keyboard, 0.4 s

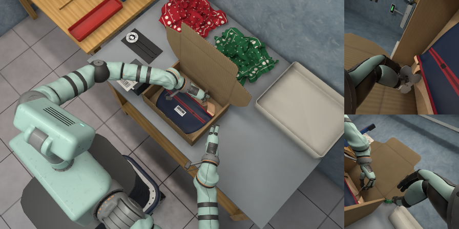R 127 1176 340, 19 71 68, 19 -71 68, 22, tips 12 22 104, 17 57 106, 4 57 105. L 106 1305 535, 41 90 15, -82 30 49, 0, tips 13 -35 104, 18 -44 105, 3 -43 105. Base. Camera 1367, -3 94 33, 100 3 0

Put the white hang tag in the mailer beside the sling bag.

L> a4 f18 w5 k2 l3 z2 thumb 0 9 2 index 0 -8 2 middle 0 -6 2
